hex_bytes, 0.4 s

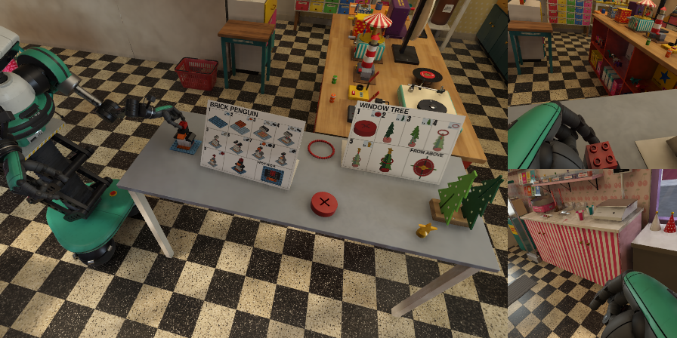R -532 593 446, 72 69 6, 9 -1 -100, 30, tips 16 16 124, 15 78 125, 6 44 74, -10 40 66, -21 39 60. L -329 806 977, 66 73 -18, -24 -1 -97, 17, tips 18 -23 124, 19 -65 126, 7 -45 63, -10 -43 56, -21 -38 54. Base. Camera 929, 1 75 66, 100 -1 0

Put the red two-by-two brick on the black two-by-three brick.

800800800800800800B1980080080080080080080080080080080080080080080081D8127DE800800800C457F787D80F7F777681880080780D801807810800800800800800800
